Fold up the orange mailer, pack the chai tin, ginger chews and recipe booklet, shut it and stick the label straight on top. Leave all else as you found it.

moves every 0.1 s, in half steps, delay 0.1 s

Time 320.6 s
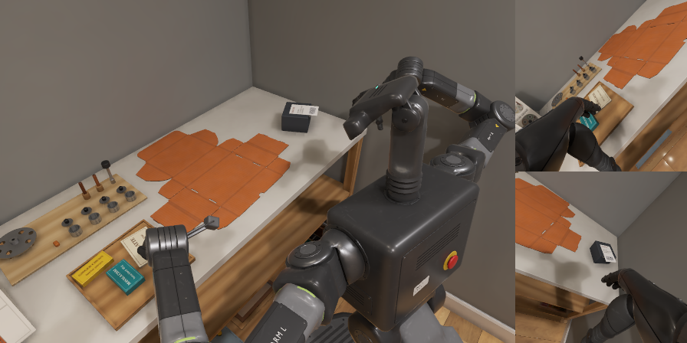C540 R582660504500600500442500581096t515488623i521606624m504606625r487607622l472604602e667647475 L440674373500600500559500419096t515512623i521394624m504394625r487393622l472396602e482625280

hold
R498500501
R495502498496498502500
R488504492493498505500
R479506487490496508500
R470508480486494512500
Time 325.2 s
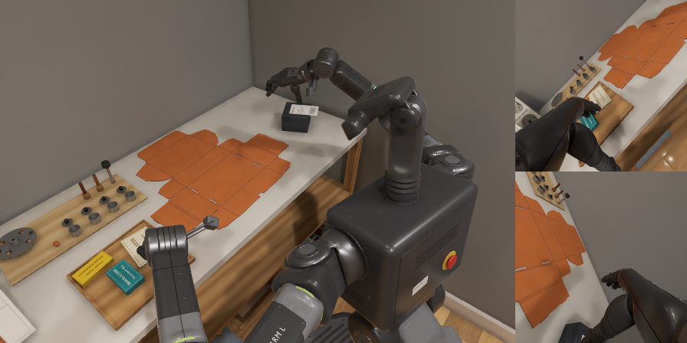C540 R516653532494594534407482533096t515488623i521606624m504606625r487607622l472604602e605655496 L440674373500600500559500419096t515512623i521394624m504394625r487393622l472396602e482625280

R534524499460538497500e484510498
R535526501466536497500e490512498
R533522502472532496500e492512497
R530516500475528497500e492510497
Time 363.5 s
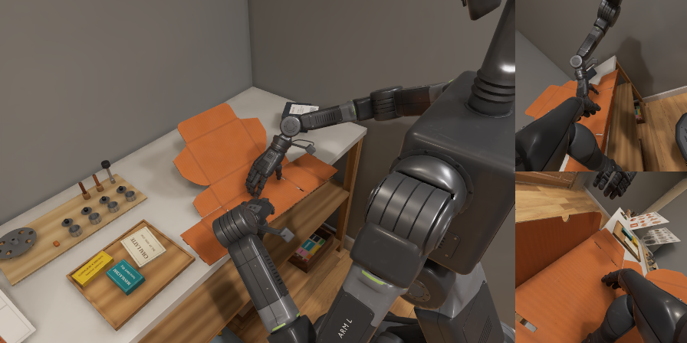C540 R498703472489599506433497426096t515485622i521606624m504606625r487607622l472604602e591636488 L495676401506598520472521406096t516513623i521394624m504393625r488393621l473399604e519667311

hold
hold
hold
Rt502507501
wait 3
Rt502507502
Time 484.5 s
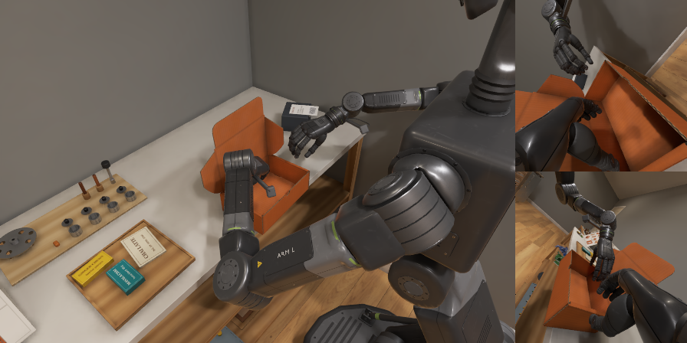C540 R526675478455589490426456449040t515519625i521575625m504575625r488575622l473577609e641634493 L484679449471593524437501422085t515502625i521402626m504402626r488402621l472402606e485647345

R479496487516492496500t500494500i500505500m500505500r500505499l500505500 L465476421481500475500t500500499i500503500m500504500r500504500l500502501
R479494487516492496500t500497500i500502500m500502500r500503500l500503500 L466488417480500473500t500500499i500502499m500504500r500505500l500504502
R480494489517492495500t500494500i500505500m500505500r500506500l500506500 L465492415480500473500t500497500m500504500r500505500
R480496489517492495500t500497500i500503500m500503500r500503500l500503500 L466494417480500473500t500496500i500503500m500505500r500505500l500504501
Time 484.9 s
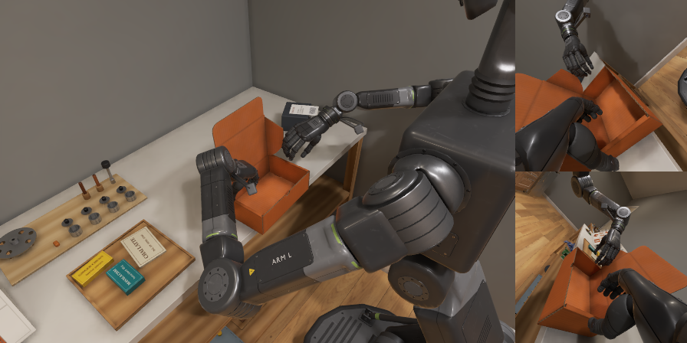C540 R522674476458591498428466440050t515514625i521579625m504579625r488580622l473583609e635633495 L478676432489599512437502422080t515501625i521406625m504406626r488407621l472407608e481642336

R480496489516492498500t500494500i500506500m500506500r500506500l500505500e472490510 L466492417479500476500i500505500m500505500
R483496490516492496500t500497500i500503500m500503500r500502500l500502500e471492508 L471492430483500479500t500497500
R483494490516492496500t500494500i499506500m500506500r500506500l500502501e470494506 L484496461t500497500i500504500
R483496490516492496500t500497500i499503500m500503500r500503500l500502500 L497500488496500495500t500497500
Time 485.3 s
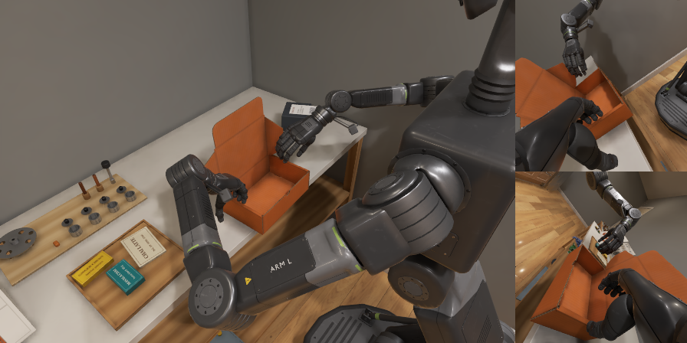C540 R518674475461592507431475432061t515509625i521585625m504585625r488586622l473588609e629632497 L472675418503600501438503422071t515497625i521411625m504411626r488411621l472410608e479638330

R481496491516492498500t500494500i500506500m500506500r500506500l500505499 Lt500496500i500503500m500502499
R481498491516492498500m500504500 Lt501487500i500507500m500505499
R480500489516492496500t501494500i500506500m500506500r500506500l499507497 Lt500499500i500499500m499500500
R478502489516492496500 Li500497500m500498501l501502501
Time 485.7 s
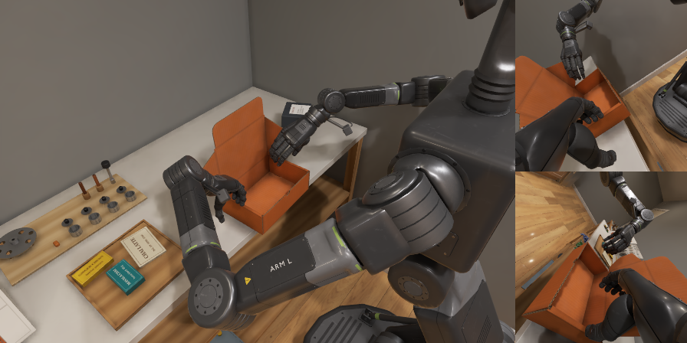C540 R514674473463592515435486426074t515503625i521591625m504591625r488592622l473592608e622632497 L472675418504600500438502422059t515489625i521416626m504414625r488411621l472410608e479638330

R478506488516492496500t500494500i500505500m500505500r500505500l499506498
R476514488516492496500i500504500m500504500r500504500l499506497 Lm500499500
R469528489514494497500t500496500i500504500m500504500r500504500l499506497 Ll500499500
R466542490510496498500
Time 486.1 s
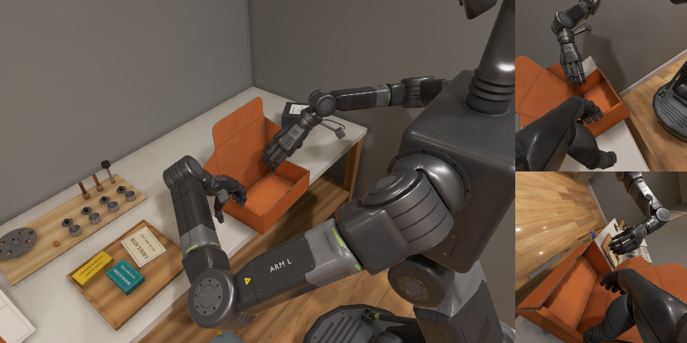C540 R508678472465591523438496421086t515496625i521597625m504597625r487598622l473595607e613633496 L472675418503600500438502422067t515494625i521412626m504412625r488411621l473411609e479638330

R466554492506498500500
R470562495
R474562495
R481552497
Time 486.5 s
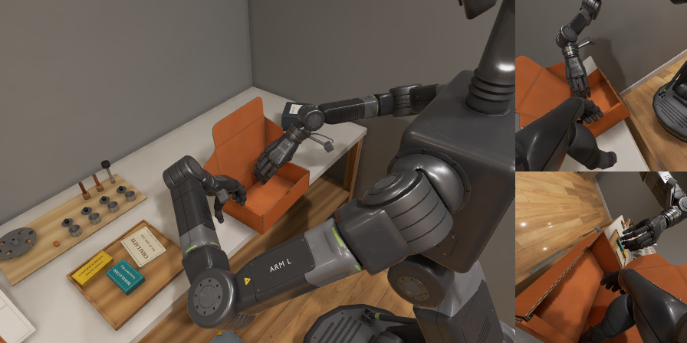C540 R501690471465590525439498421088t515495625i521598625m504598625r487599622l473595607e606638492 L472675418503600500438502422067t515494625i521412626m504412625r488411621l473410609e479638330

R488542496
R495534498
R499530498
R500530500
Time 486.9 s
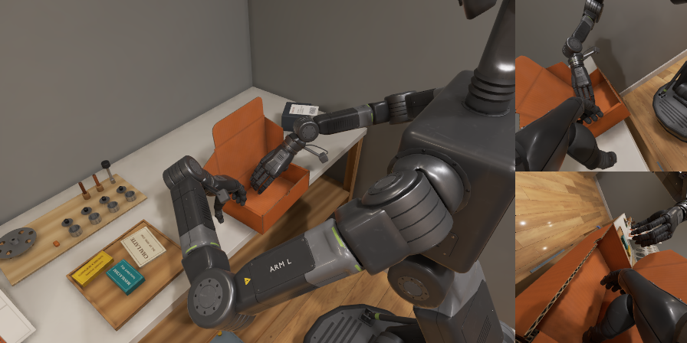C540 R499698470465590525439498421088t515495625i521598625m504598625r487599622l473595607e604642489 L472675418503600500438502422067t515494625i521412626m504412625r488411621l473410609e479638330

R502530499
R502526499
hold
hold
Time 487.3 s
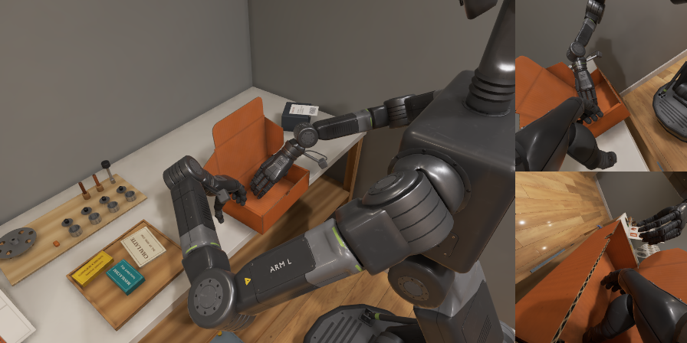C540 R499702470464590525439498421088t514495625i520599625m504598625r487599622l473595607e604643488 L473675418503600500438502422067t515494625i521412626m504412625r488411621l473410609e479638330

R503510501t501500500
Ri502500500
L500498500
Rt502501500
R503514503i503500501
R503520503
R503524501i503500500
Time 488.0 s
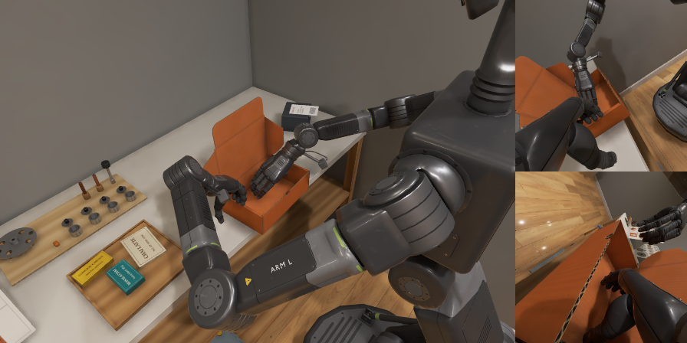C540 R499702470464590525439497421089t514494624i520598626m504598625r487599622l473596607e604644487 L473675418503600500438502422067t515494625i521412626m504412625r488411621l473410609e479638330

R503528501t502502500
Rt503502500
hold
R503528503t504504501i504501500 L497500503
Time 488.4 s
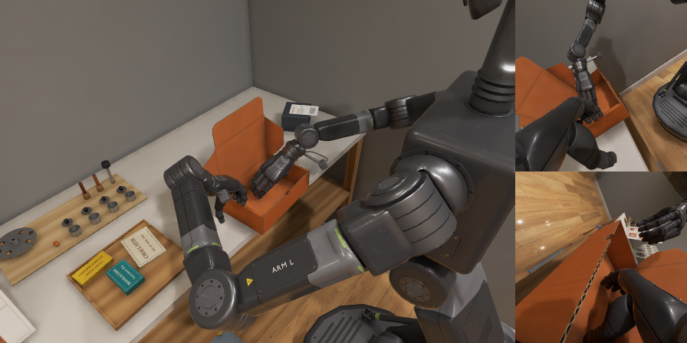C540 R499702470463589525439497421090t513493623i520598625m504598625r487599622l473596607e604644487 L473674417503600500438502422067t515494625i521412626m504412625r488411621l473410609e479638330

hold
L496498502i500501500m500501500r500501500
R503530503t505505502 L487484490500498500500t500498500
R503532503 L473468477502498499500t500501500r500501500
Rt505506502i505501500 L465470478506494500500t500499500i500501500m500501500r500503500l500503500
